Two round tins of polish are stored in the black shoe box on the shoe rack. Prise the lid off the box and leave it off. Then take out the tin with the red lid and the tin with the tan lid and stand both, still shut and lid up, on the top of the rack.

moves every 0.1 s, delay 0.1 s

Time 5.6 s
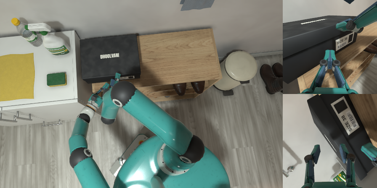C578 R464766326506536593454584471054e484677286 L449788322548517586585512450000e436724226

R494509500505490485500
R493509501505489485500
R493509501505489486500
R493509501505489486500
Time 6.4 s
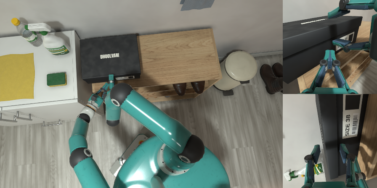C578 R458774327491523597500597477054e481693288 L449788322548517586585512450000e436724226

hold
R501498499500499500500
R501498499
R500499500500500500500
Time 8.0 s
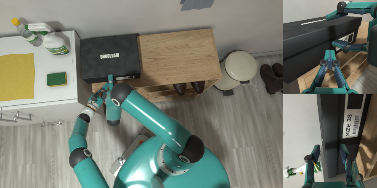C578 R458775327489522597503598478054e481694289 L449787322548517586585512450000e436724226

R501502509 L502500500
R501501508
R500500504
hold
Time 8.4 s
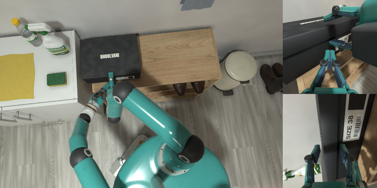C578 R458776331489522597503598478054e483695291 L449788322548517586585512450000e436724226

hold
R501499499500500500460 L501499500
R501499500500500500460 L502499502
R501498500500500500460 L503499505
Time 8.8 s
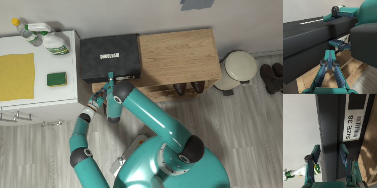C578 R458776331489522597503598478051e483695291 L450788322548517586585512450000e436724226

R501498500500500500460 L504500506
R500499500500500500464 L504500507
R500499499 L504500507
R499498496 L502499507
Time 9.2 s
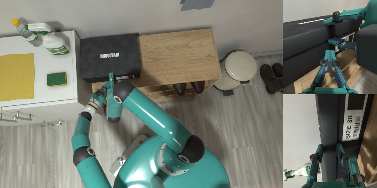C578 R458776331489522597503597478035e483695292 L451788325548517586585512449000e439727227

R498498494 L500499507
R498498495 L499498506
R500497498 L500499505
R500495499
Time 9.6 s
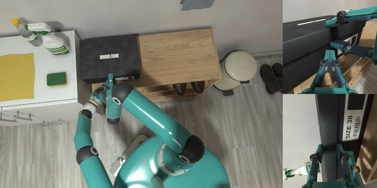C578 R457776330489522597503597478035e482695290 L451789328549517586585512449000e441730228

R500492498
R500491497 L501500501
R500491498 L501500500
R500492498 L501500497
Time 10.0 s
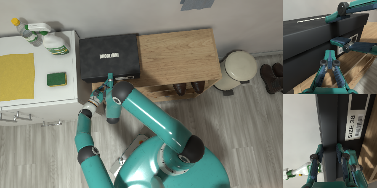C578 R457774330490523597503597477035e482693290 L451789328549516586585513449000e442731228

R500492498 L501499493
R501492499 L501497492
R501493500 L501496492
hold
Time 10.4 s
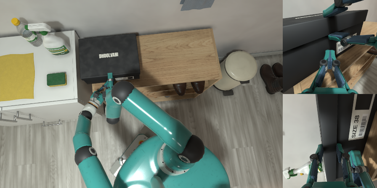C578 R457771329489523597503597478035e482690290 L451789326548517586585512450000e440728228

hold
R500498499
hold
R501496499 L500498498
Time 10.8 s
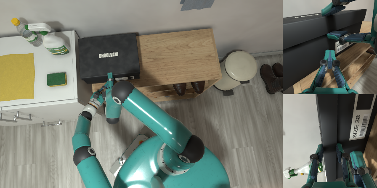C578 R457771329489522597503597478035e482690290 L451789325548517586585512450000e439727227

R501486500 L496497489
R502474501 L491494477
R511468505501500501500 L487491464
R523468511502501501500 L487491456
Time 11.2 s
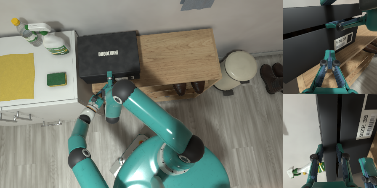C578 R458764330489523597503597478035e484684289 L448787318548517586586512450000e435723226

R537476517503501500500 L491493454
R546484520503500500500 L495496456
R552491520502500502500 L498498465
R554496518502500503500 L500499476
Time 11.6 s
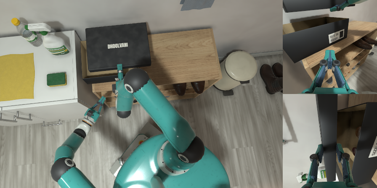C578 R474755337489520597502598480035e495676297 L445786299548517586586512450000e423713217

R555499514501500503500 L501499488
R556501511500501503500
R556503509500501504500 L500499499500500500500
R556505507500500505500
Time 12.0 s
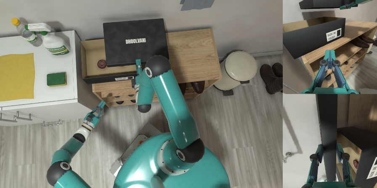C578 R498755343488519597497598481035e514677310 L445786295548517586586513450000e420711213

R555508506499500505500
R555511505499500504500 L501498500
R554514503499499502500
R554516502
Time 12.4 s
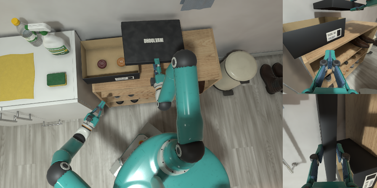C578 R522760346486520597491597479035e540683319 L445786295548517586586512450000e420711213

R553516498499499499500
R553515493
R553512486498500499500
R552511480497501499500
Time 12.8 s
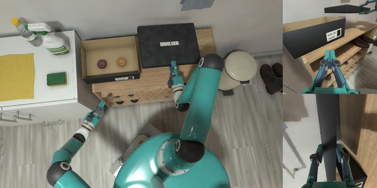C578 R545767344485521596492597477035e568690318 L445786295548517586586512450000e420711213

R550512477498502498500
R548515476500503498500
R545522479501502497500
R541530482502501495500
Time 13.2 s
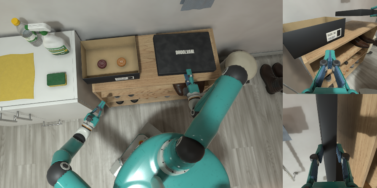C578 R566773334488524596494597475035e592695308 L445785295548517586586512450000e420711213

R534536486502500494500
R527537489502500495500
R516532493501500497500
R506524497
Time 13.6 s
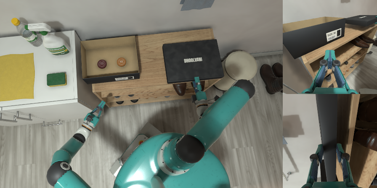C578 R580789329489522597502598478035e606710297 L445785295548517586586512450000e420711213

R501518500
R500515500
R500508500
hold
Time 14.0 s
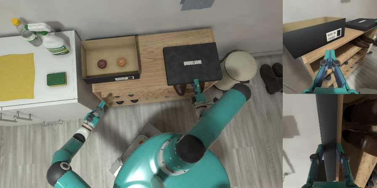C578 R580797328489521597502598479035e607719296 L445785295548517586586512450000e420711213

hold
hold
hold
R500500500499499500540
R500500500499499500540
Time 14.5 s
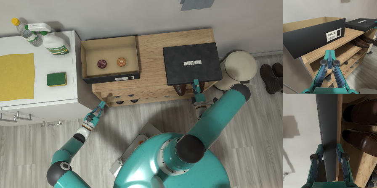C578 R580797328489521597502598479035e606720295 L445785295548517586586512450000e420711213

R500500500499500500540
R500498500499500500534
hold
hold
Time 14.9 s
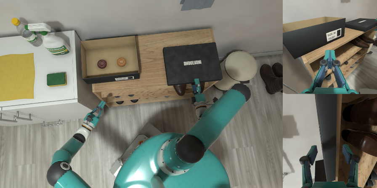C578 R580797328489522597502597478076e606719296 L445785295548517586586512450000e420711213

hold
hold
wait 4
R500495493500500499500
R500489481500498498500
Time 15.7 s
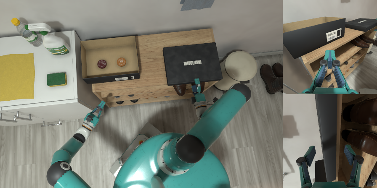C578 R580797328489522597502597478078e606719296 L445785295548517586586512450000e420711213

R495481474499494496500
R487476476498489492500
R479474483499486489500
R475475490499484489500
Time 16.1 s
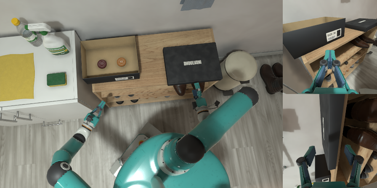C578 R578790319482525595511597476078e612713290 L445785295548517586586513450000e420711213

R474478497499483490500
R473480502498482490500
R471482506498482490500
R470484509498482491500
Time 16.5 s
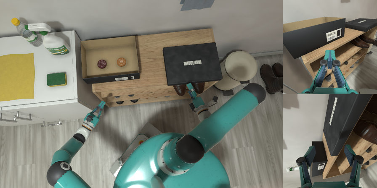C578 R566781317465532588532593480078e611700292 L445785295548517586586512450000e420711213

R469485512498483492500
R467486514497483491500
R465486515497483491500
R464486515498483491500
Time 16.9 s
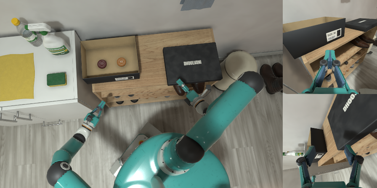C578 R553775322448540575549586487078e600685300 L445785295548517586586512450000e420711213

R462486516498482492500
R459485516498482492500
R456484516498483491500
R454484516499483491500
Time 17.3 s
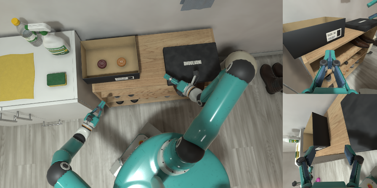C578 R536769329436550559561579499078e584669305 L445785295548517586586512450000e420711213

R453485516499483492500
R452486514500483492500
R451487514501483491500
R450487513501483490500
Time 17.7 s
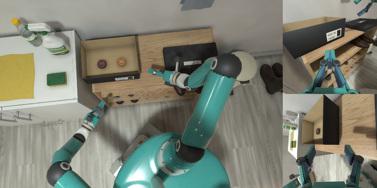C578 R515764336431560541569570515078e567658305 L445785295548517586586512450000e420711213

R450489513502484489500
R451490513504485489500
R451492513505486488500
R452494513507487488500
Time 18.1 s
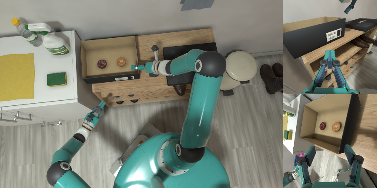C578 R493759342433570526574558535078e552653304 L445785295548517586586512450000e420711213

R453497513509488488500
R455501513510489487500
R457506513511490487500
R459510512512491488500
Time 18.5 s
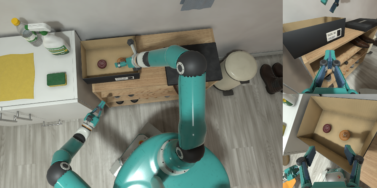C578 R473759348443579524575538554078e537655305 L445786295548517586586512450000e420711213

R460515511512492489500
R461518510513492491500
R463522509513492493500
R466529508513493495500
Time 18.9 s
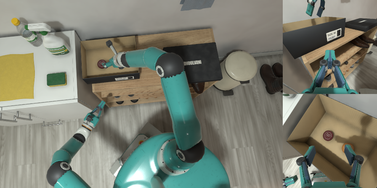C578 R455766352453583531571514569078e521664306 L445786295548517586586512450000e420711213

R472532506510494497500
R483528505505497498500
R493519504
R499509502
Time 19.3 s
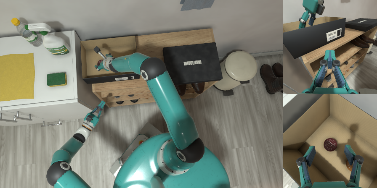C578 R443778355455581539565500576078e509677308 L444786295548517586586512450000e420711213

hold
hold
hold
hold
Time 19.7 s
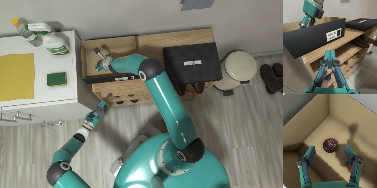C578 R442781356455581539566500575078e509680308 L445786295548517586586512450000e420711213

R499511502
R496523505
R495528506
R494525506500499501500
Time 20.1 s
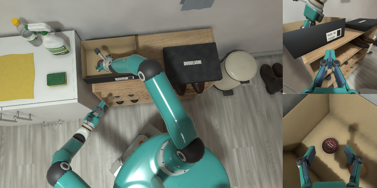C578 R442786357456581539566500575078e507685309 L445785295548517586586512450000e420711213

R495520504
R497515503
R498507502
hold
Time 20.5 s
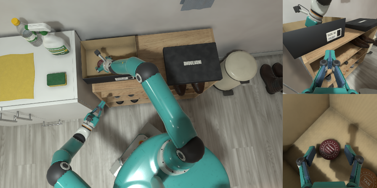C578 R439796359455580538565500576078e505695310 L445786295548517586586512450000e420711213

hold
hold
R500498500500500500460
R500499500500500500460
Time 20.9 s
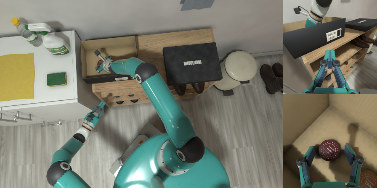C578 R439797359455580538565500576078e505695310 L445786295548517586586512450000e420711213

R500499500501500500460
R501498499500500500460
R501498499500500500460
R501498500500500500490
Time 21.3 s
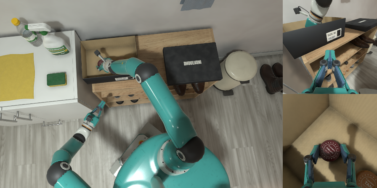C578 R439797359455580539565500576057e505695310 L445786295548517586586512450000e420711213

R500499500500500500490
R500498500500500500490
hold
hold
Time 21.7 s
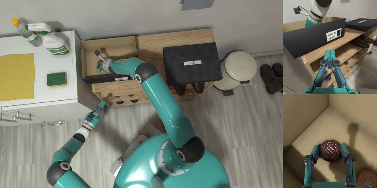C578 R439797359455580539565500576056e505695310 L445786295548517586586512450000e420711213

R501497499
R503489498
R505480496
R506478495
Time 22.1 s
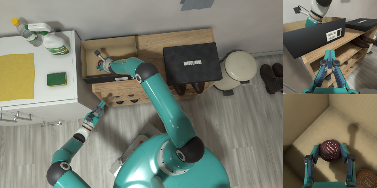C578 R440795359455580539565500576056e505694310 L445786295548517586586512450000e420711213

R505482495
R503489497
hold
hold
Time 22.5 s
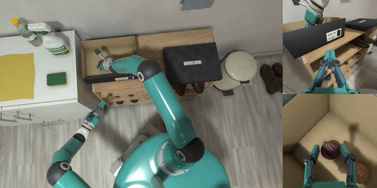C578 R441788357455580539565500576057e507686310 L445786295548517586586512450000e420711213

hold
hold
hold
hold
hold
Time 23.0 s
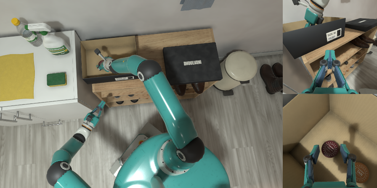C578 R441788357455580539565500576057e507686310 L445786295548517586586512450000e420711213

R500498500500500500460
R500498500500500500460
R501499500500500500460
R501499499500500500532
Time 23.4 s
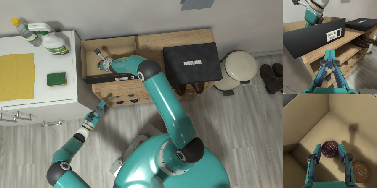C578 R441788357455580539565500576044e507686310 L445786295548517586586512450000e420711213

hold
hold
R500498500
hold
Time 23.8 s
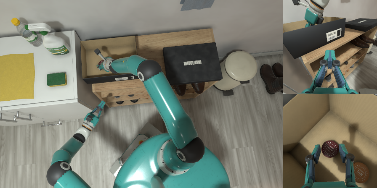C578 R441788357455581538565500576058e507686310 L445786295548517586586512450000e420711213

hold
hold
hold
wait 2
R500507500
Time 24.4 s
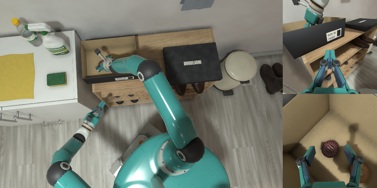C578 R441788357455580538565500576078e507686310 L445786295548517586586512450000e420711213

R500516501
R499519502500501501500
R498515502
R499508501
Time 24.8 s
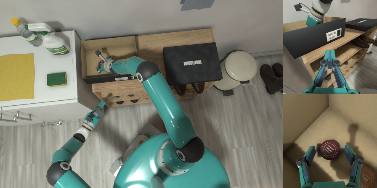C578 R441795358455580539565501576078e506692310 L445786295548517586586512450000e420711213

hold
hold
hold
R500498499501500500460
R500498499501500500460
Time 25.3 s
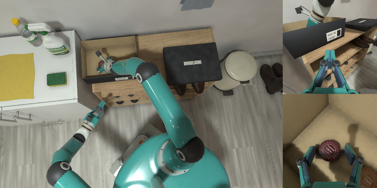C578 R441797358455580539566501575078e506694310 L445786295548517586586512450000e420711213

R500498500500500500460
R500499500500500500460
R501499500500500500460
R501499499500500500460
